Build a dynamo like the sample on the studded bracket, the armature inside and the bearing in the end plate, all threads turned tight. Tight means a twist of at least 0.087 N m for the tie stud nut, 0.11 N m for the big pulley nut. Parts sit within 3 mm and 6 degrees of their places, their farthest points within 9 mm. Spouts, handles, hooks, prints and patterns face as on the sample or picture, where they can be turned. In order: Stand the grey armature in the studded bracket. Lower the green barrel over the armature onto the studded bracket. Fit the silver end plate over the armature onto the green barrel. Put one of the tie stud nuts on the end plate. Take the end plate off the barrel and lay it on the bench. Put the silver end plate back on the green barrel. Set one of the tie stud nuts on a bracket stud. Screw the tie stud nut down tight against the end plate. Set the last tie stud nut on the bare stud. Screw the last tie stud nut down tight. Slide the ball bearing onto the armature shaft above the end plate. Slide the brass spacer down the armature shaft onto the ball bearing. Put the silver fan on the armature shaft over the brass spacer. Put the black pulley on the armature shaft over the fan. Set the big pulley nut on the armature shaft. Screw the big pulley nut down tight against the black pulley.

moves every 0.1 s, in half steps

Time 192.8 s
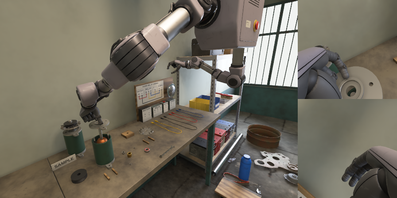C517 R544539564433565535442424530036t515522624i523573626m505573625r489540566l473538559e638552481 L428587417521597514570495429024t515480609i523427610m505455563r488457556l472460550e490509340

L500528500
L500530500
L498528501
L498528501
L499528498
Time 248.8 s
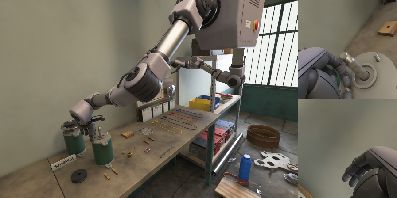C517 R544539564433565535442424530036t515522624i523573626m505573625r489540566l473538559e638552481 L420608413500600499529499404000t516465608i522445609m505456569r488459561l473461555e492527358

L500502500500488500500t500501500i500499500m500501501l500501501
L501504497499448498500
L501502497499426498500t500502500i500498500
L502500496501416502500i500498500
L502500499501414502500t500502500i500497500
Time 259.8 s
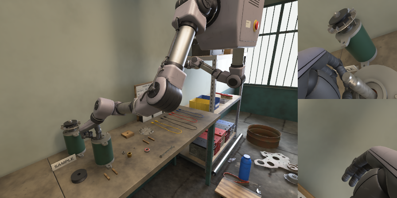C517 R544539564433565535442424530036t515522624i523573626m505573625r489540566l473538559e638552481 L420607412500600500596500472000t515464609i522445610m505456569r489460561l473462556e509538359

Lm500500497r500499497l500500498
Lt504479487i498519485m500500497l500500498
Lt502489495i499510494m500500499r500500499l500500499
L500502500t500501500i500501500m500500502r500501502l500500501
Li500499500
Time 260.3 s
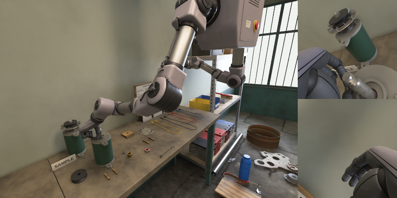C517 R544539564433565535442424530036t515522624i523573626m505573625r489540566l473538559e638552481 L420607412500600500596501472000t515464609i522445610m505456567r489460560l473462554e509538359

Lt500501500
Lt500502500i500498500
Lt500502500i500497500
hold
Li500498500m500500503r500500502l500500502
Lt501499500m500500504r500500504l500500503
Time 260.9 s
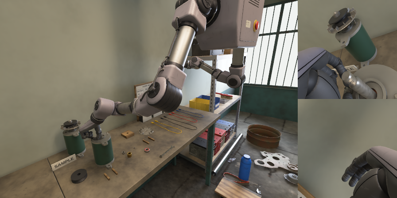C517 R544539564433565535442424530036t515522624i523573626m505573625r489540566l473538559e638552481 L420608412500600500596500472002t515466609i522442610m505456569r489460561l473462555e509538359

Lt501498500i500501500m500500505r500500505l500500504
Lt501495500i500505500
Lt500495499i499506499m500500502
Lt500500499i499506499
Lt501496497i500505497
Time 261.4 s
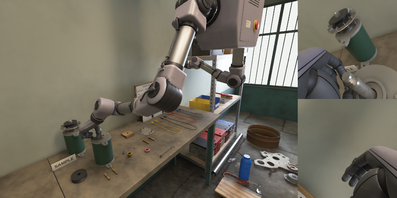C517 R544539564433565535442424530036t515522624i523573626m505573625r489540566l473538559e638552481 L420608412500600500596501472000t515464609i522445610m505456574r489460566l473462559e509538359

Lm500500499r500500499l500500499
L502502499499500498500t501493497m500500498r500500498l500500498
Li499506497m500500497r500500497
Lt501493497i499507496m500500497l500500498
Lt501492497r500499498
hold
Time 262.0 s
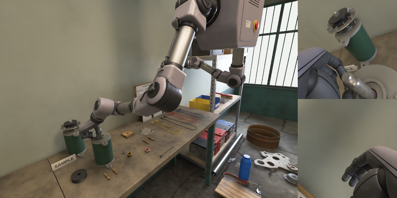C517 R544539564433565535442424530036t515522624i523573626m505573625r489540566l473538559e638552481 L420608412500600500596500472000t515464609i522445610m505456570r489459562l473462556e508538359

Lt502491496i500509495m500500498r500500498l500499499
L500500500500522500500t502490495i499509494
L501502502500558500500i499510494m500500498r500500498l500499498
L499502503500582500500t502489495m500500498
L499502503500586500500t502488494i499511493m500500498r500499498l500500498
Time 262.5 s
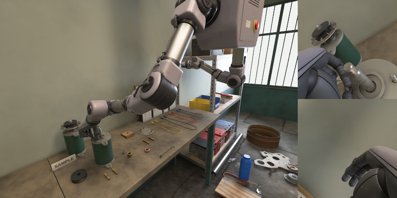C517 R543539564432565535442424530036t515522624i523573626m505573625r489540566l473538559e638552481 L420608412500600499577499437000t515464608i522445610m505456567r488459560l473461554e504534355

L501502502500584500500i499512493m500500498r500499498l500500498
L501502502500584500500t503487494i499512492m500499498r500499498l500499498
L501502502499584498500i499513492m500499498r500499498
L501500502502568499500t501493497i499507496m500500499r500500499
L501500502502536499500t499500500i500501500m500501501r500501501l500501501
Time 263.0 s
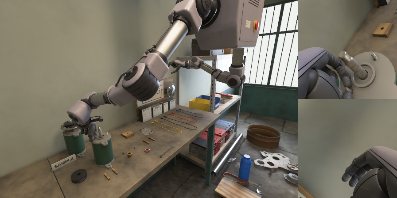C517 R543539564433565535443424530036t515522624i523573626m505573625r489540566l473538559e638552481 L420608413500600500522500403000t515464609i522445610m505456565r488458557l472460552e491527358

Lt500501500i500499500
L500500500500502500500r500500501
Lt500502500i500498500
L500500500t500502500i500498500
Lt500503500i500495500m500500502r500501502l500500501
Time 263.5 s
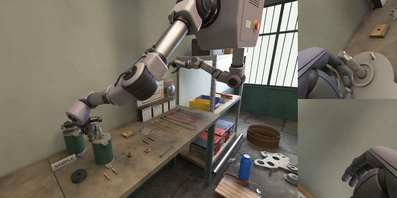C517 R544539564433565535442424530036t515522624i523573626m505573625r489540566l473538559e638552481 L420608413500600500520500402001t515466609i522443610m505456566r488458558l473461553e490526359

Lt500501500i500496500m500500505r500501504l500501504
Li500498500m500500506r500501505l500501504
Lt501500500m500500505r500501505l500501504
Lm500500503l500500503
Lm500500502r500500502l500500502
hold
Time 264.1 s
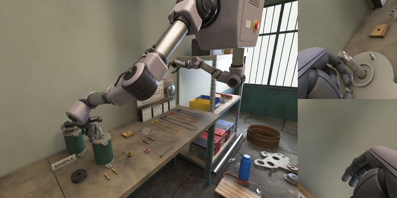C517 R544539564433565535442424530036t515522624i523573626m505573625r489540566l473538559e638552481 L420608413500600500520500402004t516467609i522440610m505457574r489460565l473462559e490526359

hold
L500500500500480500500
L501502497500458500500
L502502496500436500500
L501502497500422500500
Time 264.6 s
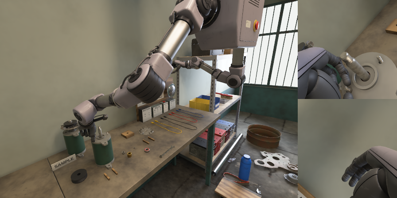C517 R544539564433565535442424530036t515522624i523573626m505573625r489540566l473538559e638552481 L420608412501600499551499414004t516467609i522440610m505457574r489460566l473462559e495528355

L500500500501416502500
L502500499501416502500
L502498499499418503500
L499500498499428503500
L498500501499446503500t500497500i500503500
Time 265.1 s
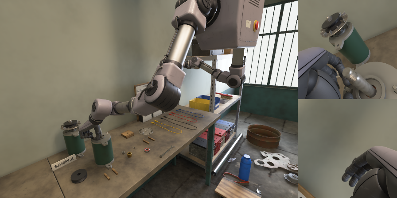C517 R544539564433565535442424530036t515522624i523573626m505573625r489540566l473538559e638552481 L420608412500600500594500465004t516467609i522440610m505457574r489460566l473462559e507536357

L499500498499470503500t500495500i500506500
hold
Lt500496500i500506500
Lt500500499i500502499
Lt501491495i499509494m500500498r500500499l500500499
Lt503483490i499516488m500500497r500500497l500500497
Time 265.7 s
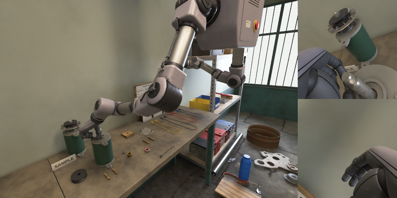C517 R544539564433565535442424530036t515522624i523573626m505573625r489540566l473538559e638552481 L420608412499600500596501473000t515464609i522445610m505456573r489460565l473462559e509538359

Lt504479487i499519485m500500497
Lm500500497r500500497l500500498
Lt504478486i499521484m500500497r500500497l500500498
Lm500500497l500500498
Lm500500497r500500497l500500498
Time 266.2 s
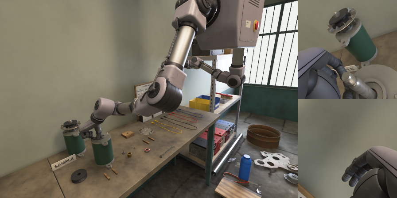C517 R544539564433565535442424530036t515522624i523573626m505573625r489540566l473538559e638552481 L420608412499600500596501473000t515464609i522445610m505456568r489460560l473462555e509538359

hold
Lt502485492i499514490l500500499
Lt501496498i500504498m500500501r500500501l500500501
L500502500t500501500i500499500r500500502
hold
Lt500502500i500498500
hold
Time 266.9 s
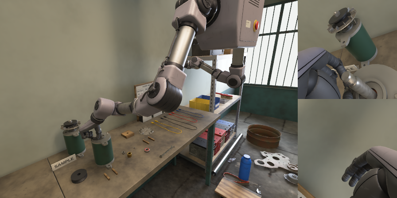C517 R544539564433565535442424530036t515522624i523573626m505573625r489540566l473538559e638552481 L420608412499600500596500473000t515465609i522444610m505456568r489460561l473462555e509538360

Lt500502500i500498500
Lt500501500
Lt500499500i500498500m500500503r500500502l500500502
Lm500500505r500500504l500500503
Lt500496499i500504499m500500506r500500505l500500504
Lt500494499i499506499
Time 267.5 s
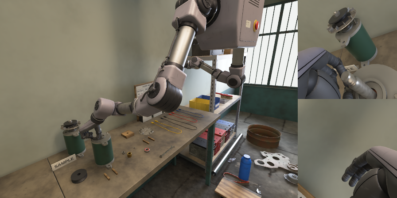C517 R544539564433565535442424530036t515522624i523573626m505573625r489540566l473538559e638552481 L420608412499600500596501473000t515464608i522444610m505457573r489460565l473462559e509538360

Lt500498500
Lt501499499i500501499
Lt501496497i500504497m500500499r500500499l500500499
Lt501495497i500505497m500500498r500500498l500500498
Lm500500497
Lt501494497m500500497r500500498l500500498
Lt501493497i500506497r500500498
